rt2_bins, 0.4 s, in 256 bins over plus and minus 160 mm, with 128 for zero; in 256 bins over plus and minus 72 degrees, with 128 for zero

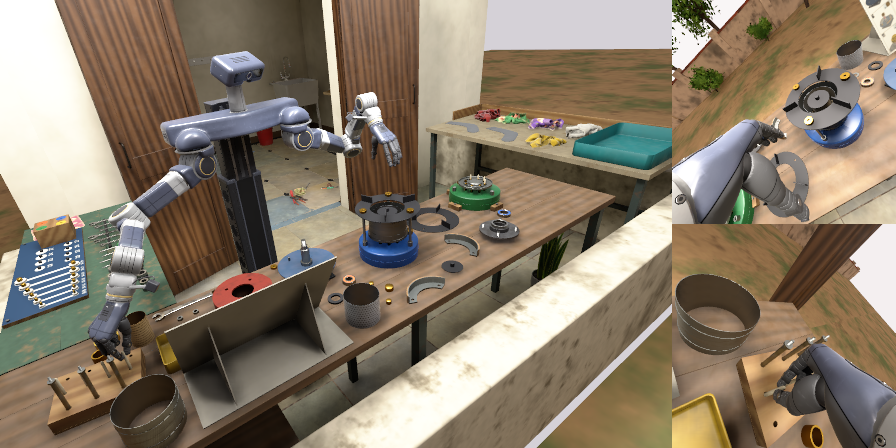R 521 -629 96, 0 0 -100, 51 -86 0, 0, tips 15 38 125, 16 55 126, 6 44 67, -10 40 60, -21 40 55. L 372 410 292, -1 0 -100, -100 9 0, 96, tips 15 12 123, 21 -106 124, 4 -106 125, -13 -107 122, -28 -104 102. Base. Camera 1437 -553 782, -74 49 -47, 59 80 -9

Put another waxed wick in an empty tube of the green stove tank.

0 128 129 166 128 128 128 254 128 128 128 128 128 128 128 128 128 128 128 128 128 128 127 128 128 128 128 128 128 0 128 128 128 128 128 128 128 128 128 128 128 128 128 128 128 128 128 128
